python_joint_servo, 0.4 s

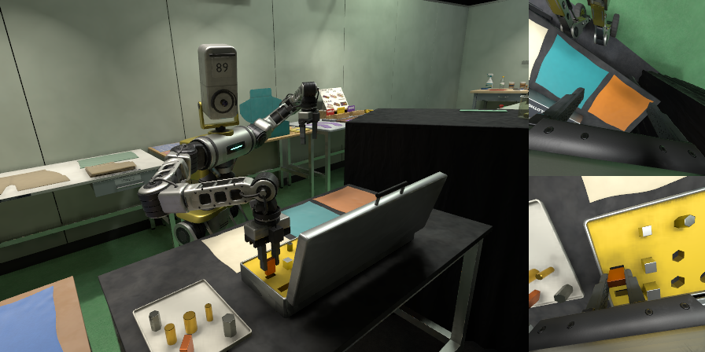R joints 79 61 -73 87 84 -98 47, 477 -372 96, 0 0 -100, 37 93 0, 27. L joints 154 67 -119 121 125 -104 52, 299 280 282, 0 0 -100, 0 100 0, 110. Torso joints 359. Base. Camera 855 -955 557, -52 80 -31, 85 53 -6
right.servo_j([1.385, 1.064, -1.269, 1.516, 1.471, -1.706, 0.813])
right.gripper.move(0.027)
left.servo_j([2.682, 1.166, -2.081, 2.110, 2.189, -1.823, 0.915])
left.gripper.move(0.110)
torso.move(0.359)
base.move(0.000, 0.000, 0.000)

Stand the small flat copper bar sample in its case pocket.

right.servo_j([1.372, 1.065, -1.271, 1.521, 1.466, -1.693, 0.817])
right.gripper.move(0.021)
